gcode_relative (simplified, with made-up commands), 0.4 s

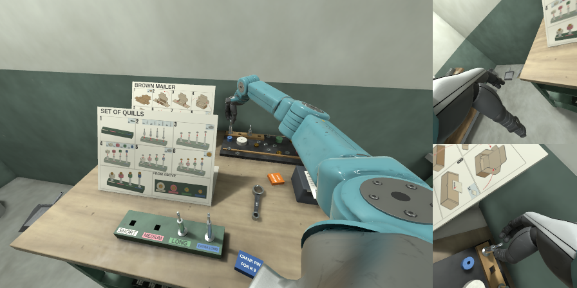R 610 -637 930, -1 0 -100, 90 -44 0, 25, tips 16 27 124, 24 67 125, 7 67 125. L 516 235 1001, 0 0 -100, -100 0 0, 96, tips 15 12 123, 21 -106 124, 4 -106 125. Base. Head -46 36. Camera 156 -63 1312, 56 -58 -59, -72 -70 0

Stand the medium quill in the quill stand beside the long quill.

T1 G91 G1 X-0.2 Y-0.2 Z-23.0 A0.0 B0.0 C-0.2 S25.7
